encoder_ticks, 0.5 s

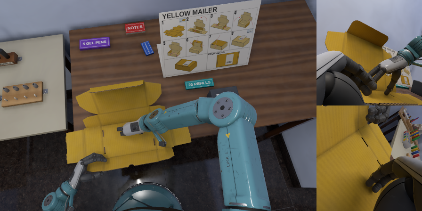R joints 90 16 -137 88 23 -3 42, 447 -29 798, 24 1 -97, 0 100 1, 64, tips 15 7 124, 21 86 125, 4 86 125. L joints -17 18 -10 90 133 -48 -69, 318 102 831, 12 -95 -29, -89 3 -45, 27, tips 12 -23 125, 21 -65 126, 4 -66 125. Torso joints 348. Base. Camera 209 -88 1736, 33 -7 -94, -17 -99 1
3073,2235,489,3052,2314,2011,2527,64,15,7,124,21,86,125,4,86,125,1857,2254,1938,3071,3558,1503,1259,27,12,-23,125,21,-65,126,4,-66,125,348,0,0,2048

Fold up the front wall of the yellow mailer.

3052,2230,490,3029,2308,2017,2522,61,18,13,125,22,92,126,4,86,125,1997,2466,1706,3221,3387,1889,1685,9,18,-35,123,21,-66,126,4,-66,126,348,0,0,2048
